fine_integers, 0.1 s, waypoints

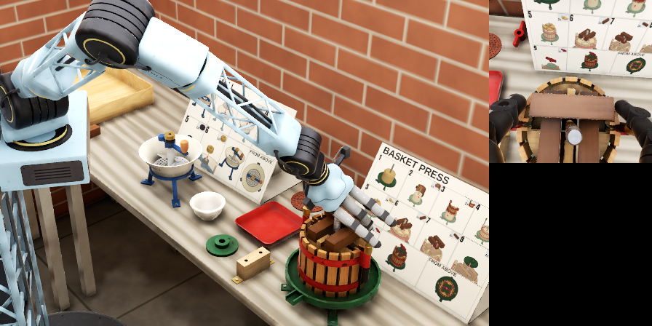R 763 -266 235, 50 28 -82, 51 -86 2, 119, tips 0 -71 176, 30 124 157, 0 71 178, -30 124 157. Base. Camera 278 -1556 1218, 16 83 -53, 98 -18 0
76261,-26604,23458,-27677,-7727,-8696,11904,0,-7143,17622,3034,12444,15688,0,7091,17849,-3034,12377,15725,0,0,0

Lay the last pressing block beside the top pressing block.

76261,-26604,24458,-27690,-7899,-8631,12394,0,-7642,17622,3034,12434,15698,0,7491,17848,-3034,12429,15642,27,1,10
